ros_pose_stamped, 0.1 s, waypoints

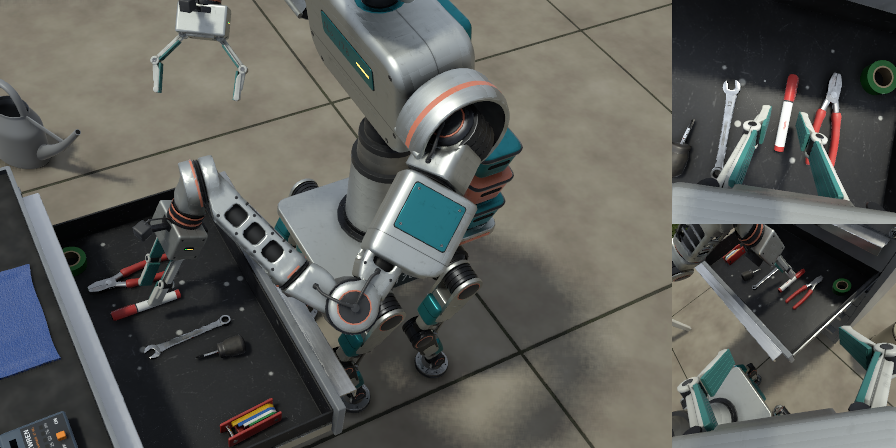R 448 -86 255, 36 58 -73, 84 -54 -1, 144. L 652 178 65, 41 0 -91, 0 -100 0, 39. Camera 897 1176 1398, -36 -56 -75, -88 46 7
right_pose: {position: {x: 0.4479, y: -0.0863, z: 0.2550}, orientation: {x: -0.816, y: -0.446, z: -0.320, w: 0.179}}
right_gripper: {position: 0.1438}
left_pose: {position: {x: 0.6520, y: 0.1776, z: 0.0649}, orientation: {x: 0.978, y: 0.002, z: 0.211, w: 0.001}}
left_gripper: {position: 0.0391}

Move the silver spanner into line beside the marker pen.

right_pose: {position: {x: 0.4479, y: -0.0863, z: 0.2548}, orientation: {x: -0.816, y: -0.446, z: -0.320, w: 0.179}}
right_gripper: {position: 0.1439}
left_pose: {position: {x: 0.6258, y: 0.2195, z: 0.0783}, orientation: {x: 0.978, y: -0.003, z: 0.207, w: -0.002}}
